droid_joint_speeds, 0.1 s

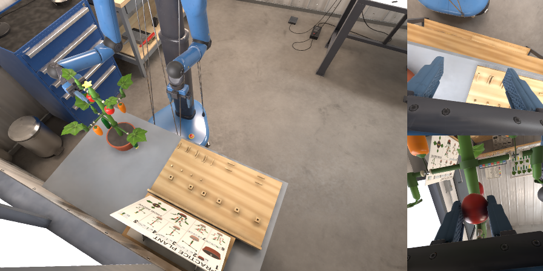R joints 19 3 102 82 -98 -77, 482 -124 353, 23 96 -17, -97 24 0, 38. L joints 0 -24 136 0 -112 0, 275 216 225, 0 0 -100, 0 100 0, 94. Torso joints 825. Base. Camera 900 612 1158, -45 -20 -87, -37 93 -2

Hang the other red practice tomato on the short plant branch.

[0.00, 0.00, -0.02, 0.00, 0.00, -0.01, 0.48, 0.00, 0.00, 0.00, 0.00, 0.00, 0.00, 0.00, 0.000, 0.000, 0.000, 0.00]
